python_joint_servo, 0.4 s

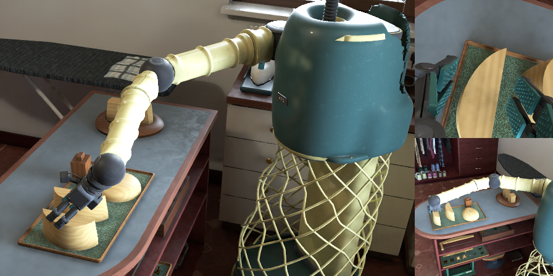R joints 87 -1 82 54 53 90 103, 991 91 919, 45 -45 -77, -71 -71 0, 73. Torso joints 653. Base. Camera 1284 1393 1917, -43 -75 -50, -88 47 5
arm.servo_j([1.514, -0.018, 1.429, 0.951, 0.927, 1.576, 1.804])
arm.gripper.move(0.073)
torso.move(0.653)
base.move(0.000, 0.000, 0.000)

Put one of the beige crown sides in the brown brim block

arm.servo_j([1.492, -0.021, 1.417, 0.932, 0.915, 1.548, 1.807])
